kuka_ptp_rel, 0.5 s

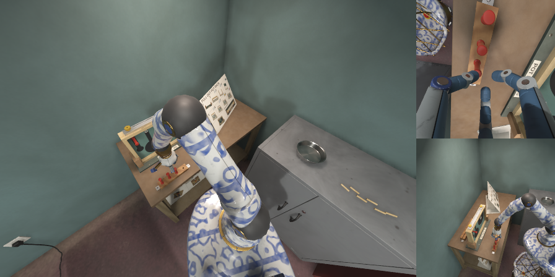R joints -36 36 1 113 -9 25 33, 431 255 114, 11 2 -99, 98 18 12, 25, tips 0 -21 146, 18 10 147, -18 10 147. Torso joints 575. Base. Camera 15 134 834, 61 -14 -78, -22 -97 0

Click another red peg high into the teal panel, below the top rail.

PTP_REL {A1 4.23, A2 1.92, A3 2.87, A4 -2.00, A5 1.45, A6 4.22, A7 -4.81}
GRIP(25.1)
